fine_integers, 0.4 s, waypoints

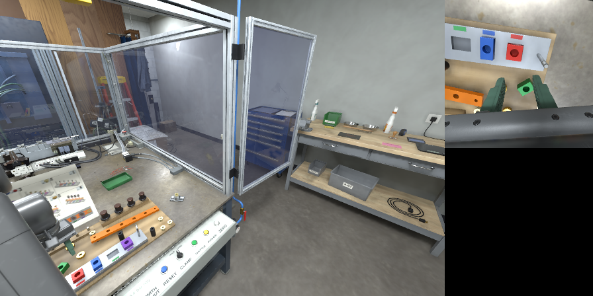R 541 32 123, 0 0 -100, -23 97 0, 41. Base. Camera -108 -68 707, 61 -67 -42, -74 -67 0
54137,3171,12294,-3613,31158,26,4097,0,0,0

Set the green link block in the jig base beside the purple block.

59606,5556,7916,-10304,29728,-13,5397,3,-12,-4
